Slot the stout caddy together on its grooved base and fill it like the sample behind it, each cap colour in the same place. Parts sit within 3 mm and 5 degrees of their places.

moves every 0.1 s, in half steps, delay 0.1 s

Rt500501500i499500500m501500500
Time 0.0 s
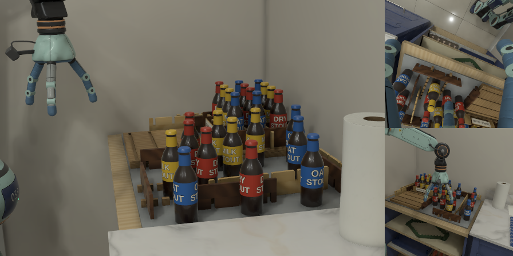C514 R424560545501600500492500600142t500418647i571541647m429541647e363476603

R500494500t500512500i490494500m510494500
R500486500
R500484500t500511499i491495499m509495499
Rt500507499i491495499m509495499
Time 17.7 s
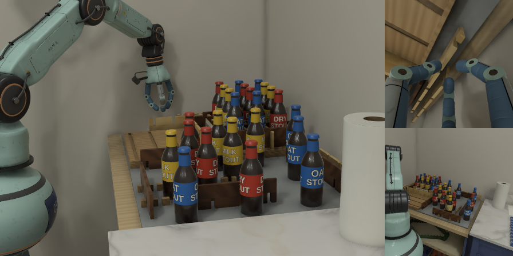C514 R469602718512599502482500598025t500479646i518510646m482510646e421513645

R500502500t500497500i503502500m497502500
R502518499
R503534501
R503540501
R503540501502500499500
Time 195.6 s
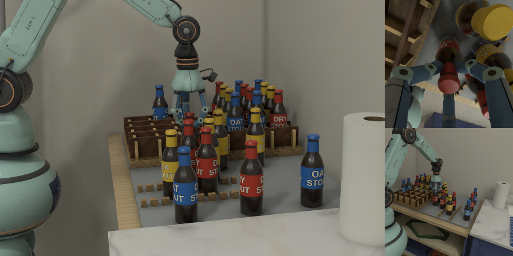C514 R495591613501600500517500402020t500482646i516510645m485509646e421483611

R500498500
R500484500i466478470m535480469
R499466503
R494444507
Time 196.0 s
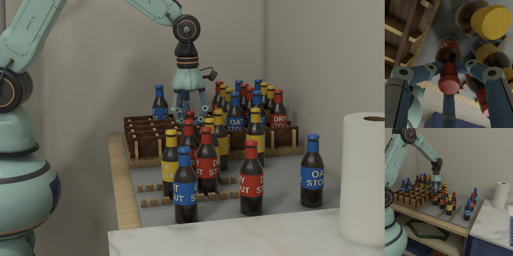C514 R495589613501600500517500402019t500482645i516510645m485509646e420482611

R490426516
R480414538
R468410559
R458418577
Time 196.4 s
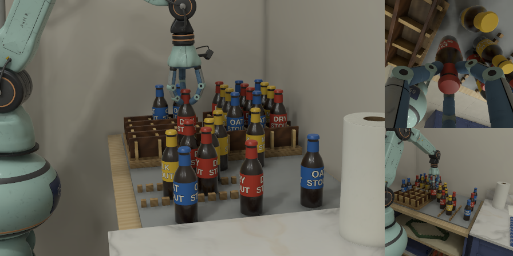C514 R492573619501600500517500402019t500482645i516510645m485509645e412478612

R453430588
R448442597
R446452598
R445460600
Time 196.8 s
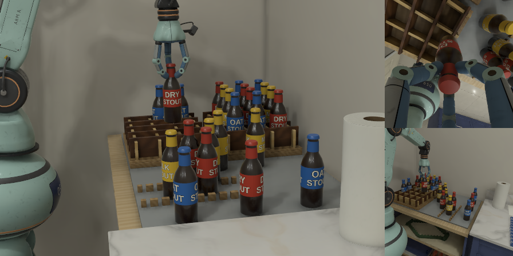C514 R481559638501600500517500402019t500482645i516510645m485509645e400474616

R444464603
R445466605
R445468605
R443476606
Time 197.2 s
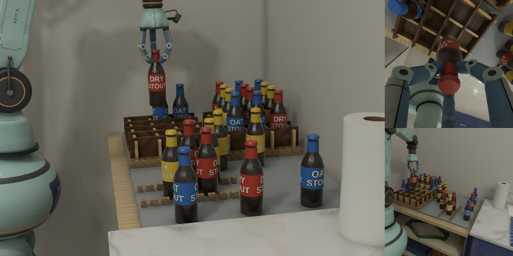C514 R468551660501600500517500402019t500482645i516510645m485509645e394472618

R443490606
R447512600
R455534587
R467556562
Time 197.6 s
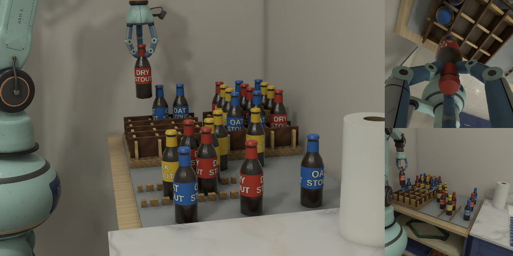C514 R456551682501600500517500402019t500482645i516510645m485509645e393473623

R480568538
R491560518t500528482i466477470
R496544506
R498522501
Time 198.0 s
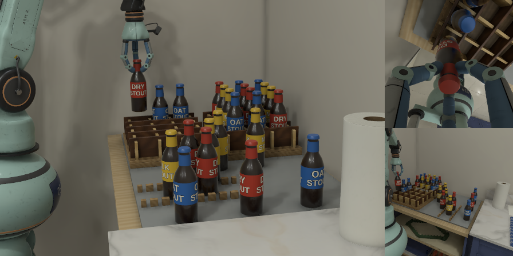C514 R452564689501600500517500402019t500482645i516510645m485509645e396474628

R500506500
hold
hold
R499516498
R499536498497500499500
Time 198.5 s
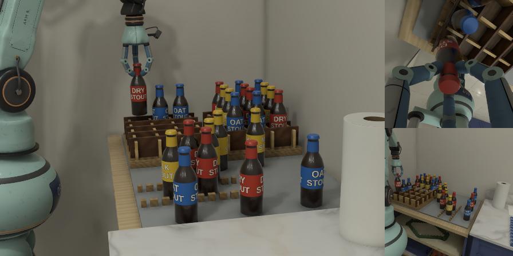C514 R452566689501600501517501402019t500482645i516510645m485509645e397475629

R499552498
R500556500
R500552500
R500542500
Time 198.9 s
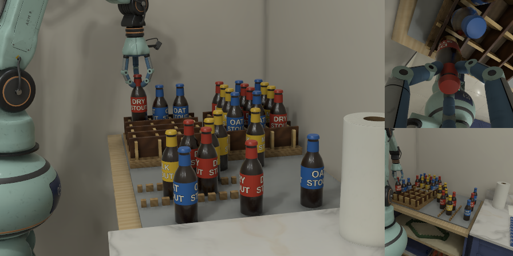C514 R452577689501600499517499402019t500482645i516510645m485509645e399476632

R500530500
R500522500
R500510500
hold
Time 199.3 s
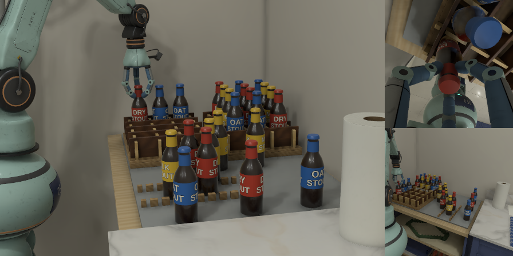C514 R452585689501600499517499402019t500482645i516510645m485509645e402478634

hold
R500500500t500522488i473481479m528484479
Rt500508497i490493495m511494495
Rt500499500i501500500m499500500
Rt500497500i502501500m498501500
Rt500495500i504502500m496502500
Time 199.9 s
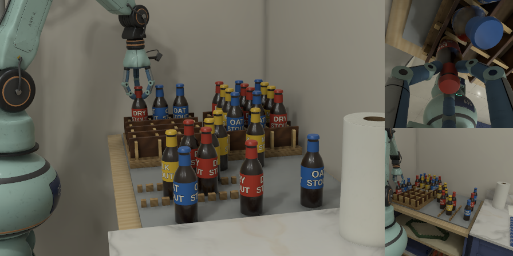C514 R452585689501600500517499402023t500480646i517510646m484510646e402478634

Rt500487500i511506500m487507500
Ri512507500m485508500
Ri508504500m489506500
Rt500497501i503502501m496502501
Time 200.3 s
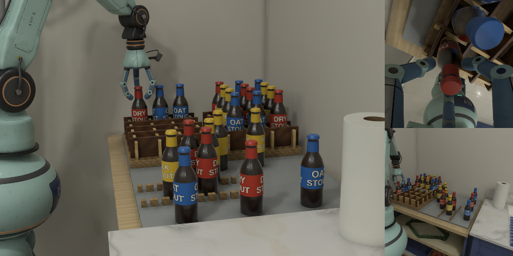C514 R452585689501600500517499402047t500468646i527516646m472516646e402478634

Rm501500501
hold
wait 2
R500484500
R500464500
